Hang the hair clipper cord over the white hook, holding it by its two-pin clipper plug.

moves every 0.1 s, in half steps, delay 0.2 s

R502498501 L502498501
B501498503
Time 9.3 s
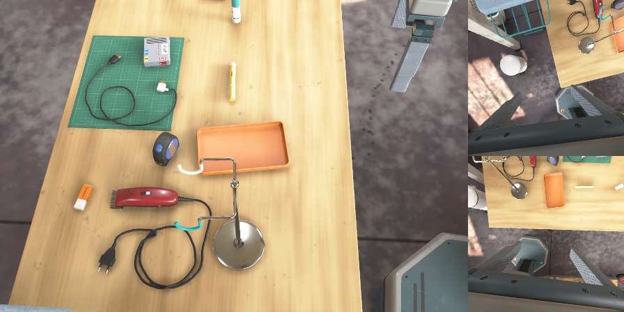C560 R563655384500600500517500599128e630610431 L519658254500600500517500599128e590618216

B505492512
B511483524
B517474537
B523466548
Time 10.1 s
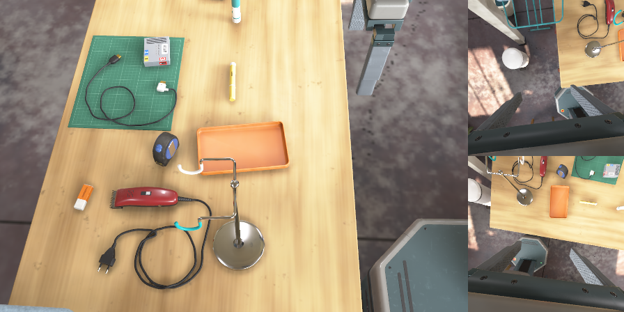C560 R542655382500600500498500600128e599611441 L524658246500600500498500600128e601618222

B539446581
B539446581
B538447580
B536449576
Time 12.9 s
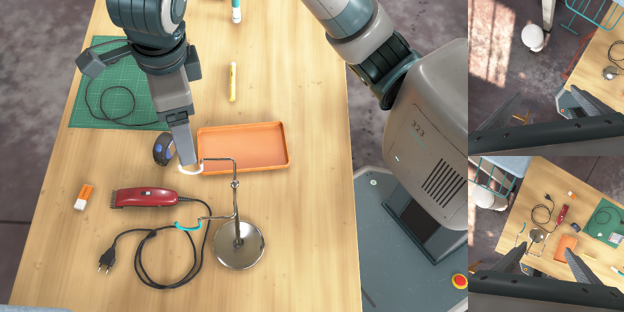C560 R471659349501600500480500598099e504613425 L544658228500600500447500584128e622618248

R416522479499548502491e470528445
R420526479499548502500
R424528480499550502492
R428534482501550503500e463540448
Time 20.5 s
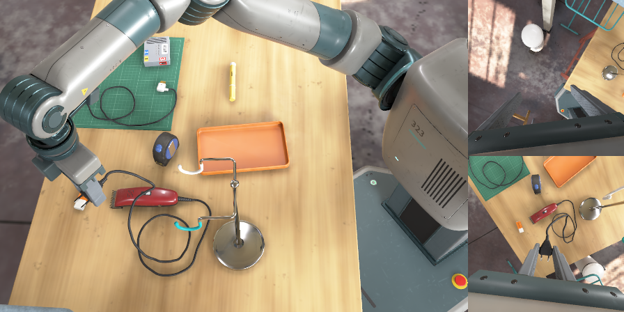C560 R430692344500600499573499432034e483635411 L544658228500600500447500584128e622618248

R564384556500544500500
R581400561500544500500
R601428566501542498500e551442583
R616454566501542498500e554446597
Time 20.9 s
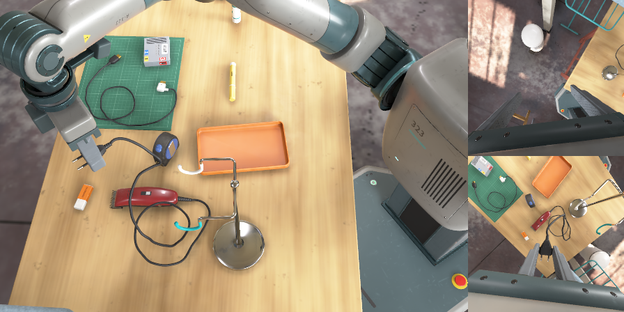C560 R438671352499600500554500416034e490625418 L544658228500600500447500584128e622618248

R627478566501540498500e543466608
R627492564501538498500e532484608
R614500554499532497500e520500590
R592502544499526497500e507510569
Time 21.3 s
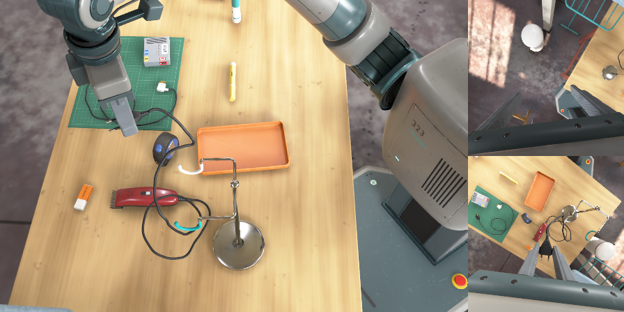C560 R456664362499600500533501405034e499618436 L544658228500600500447500584128e622618248

R558502528e497514540
R529502514501508498500
R511500504
hold
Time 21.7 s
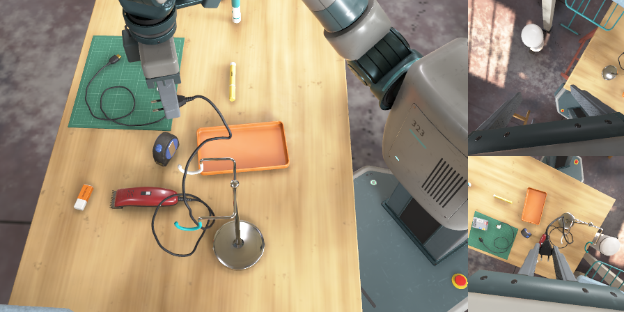C560 R470664369499600500519500402034e500619446 L544658228500600500447500584128e622618248

hold
hold
R505520504500504500500
R507542505500510500500
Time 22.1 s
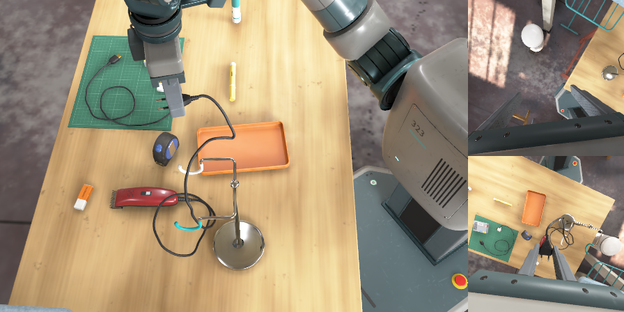C560 R471664369500600500519500402034e500619445 L544658228500600500447500584128e622618248

R509562510500514500500
R510566517499516497500e477532530
R513564522499522493500e470542533
R512558529498530488500e471544536
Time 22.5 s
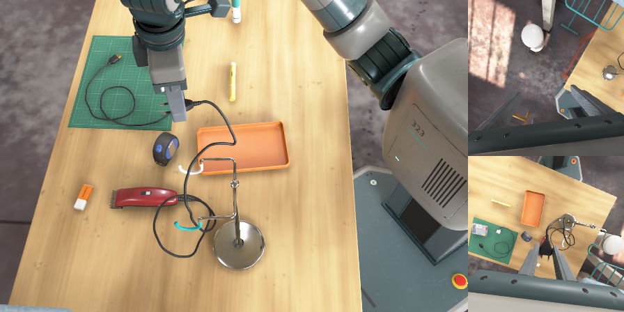C560 R472671369500600500513500401034e499622449 L544658228500600500447500584128e622618248

R512558535500536485500
R513560542499540482500e475550546
R514566545499542480500e471562551
R513568542497542480500e473564552
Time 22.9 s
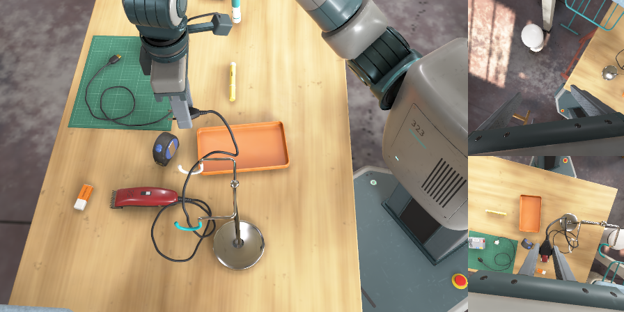C560 R473681374506600499497499400034e495629456 L544658228500600500447500584128e622618248

R511572537496540477500
R510574528493538475500e473574552
R511576522491538473500e470586553
R509578516488536471500
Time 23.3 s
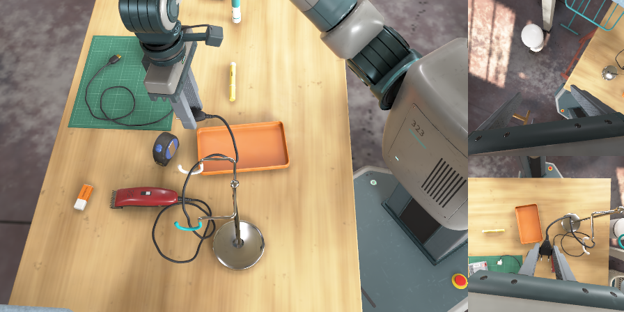C560 R475693380517598495473499404034e491640465 L544658228500600500447500584128e622618248

R507580509488536471500
R504582501486534471500
R499584491484532470500e479590537
R494586483480528468500
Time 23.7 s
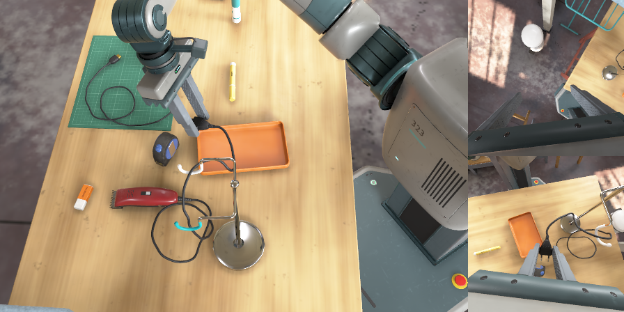C560 R476706383530594483454499411034e487653473 L544658228500600500447500584128e622618248

R489586474478528468500
R487582469478526470500
R484574464479522472500
R483568461479516477500
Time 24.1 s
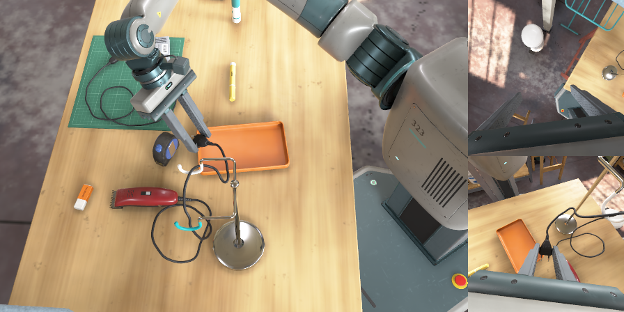C560 R475721380543585468440500420034e484667478 L544658228500600500447500584128e622618248

R481562456480512479500
R478560452482510480500
R477554454483508483500
R480548460484508485500
